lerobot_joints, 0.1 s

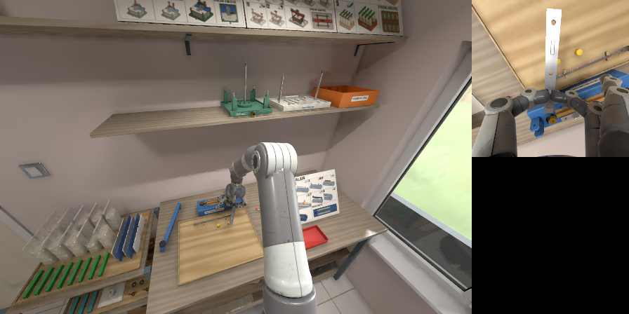R joints 15 40 12 95 -19 52 -80, 649 -48 131, 3 7 -100, 44 90 7, 0, tips 0 -12 157, 30 100 175, 0 9 159, -30 99 175. Torso joints 795. Base. Camera 26 131 886, 81 -25 -53, -29 -96 0
{"j1.pos": 15.5, "j2.pos": 40.2, "j3.pos": 12.1, "j4.pos": 94.7, "j5.pos": -19.1, "j6.pos": 52.2, "j7.pos": -80.4, "grip.pos": 0, "thumb_x.pos": 0.0, "thumb_y.pos": -12.3, "thumb_z.pos": 157.1, "index_x.pos": 30.3, "index_y.pos": 99.9, "index_z.pos": 174.6, "middle_x.pos": 0.0, "middle_y.pos": 9.2, "middle_z.pos": 159.4, "ring_x.pos": -30.3, "ring_y.pos": 99.4, "ring_z.pos": 174.9, "t1.pos": 794.6, "forward.pos": 0.0, "left.pos": 0.0, "turn_left.pos": 0.0}

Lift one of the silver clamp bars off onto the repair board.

{"j1.pos": 19.8, "j2.pos": 39.4, "j3.pos": 15.9, "j4.pos": 98.9, "j5.pos": -21.8, "j6.pos": 50.4, "j7.pos": -93.7, "grip.pos": 0, "thumb_x.pos": 0.0, "thumb_y.pos": 3.9, "thumb_z.pos": 146.7, "index_x.pos": 30.3, "index_y.pos": 99.6, "index_z.pos": 174.7, "middle_x.pos": 0.0, "middle_y.pos": -16.2, "middle_z.pos": 142.0, "ring_x.pos": -30.3, "ring_y.pos": 99.2, "ring_z.pos": 175.1, "t1.pos": 794.6, "forward.pos": 0.0, "left.pos": 0.0, "turn_left.pos": 0.0}
